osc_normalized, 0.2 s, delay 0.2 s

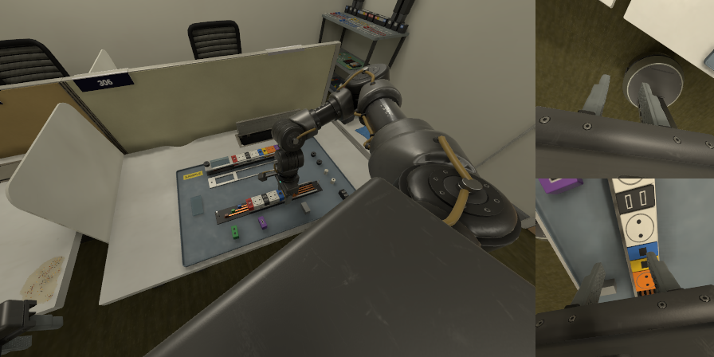R 379 -321 78, 0 0 -100, 97 -26 0, 60. L 360 349 207, 0 0 -100, 0 -100 0, 42. Base. Head -36 53. Camera 110 -44 686, 49 -36 -80, -59 -81 0

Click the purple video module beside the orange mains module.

[-0.054, 0.276, -0.017, 0.007, 0.009, 0.024, -0.08, 0.000, 0.000, 0.000, 0.000, 0.000, 0.000, 0.24, 0.000, 0.000, 0.000, 0.000, 0.000]
